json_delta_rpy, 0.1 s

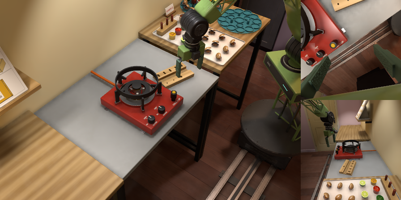R 760 182 1036, 0 0 -100, -95 -33 0, 104. Base. Camera 1143 1233 1998, -13 -68 -72, -98 19 0

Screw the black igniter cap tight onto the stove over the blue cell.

{"done": true}
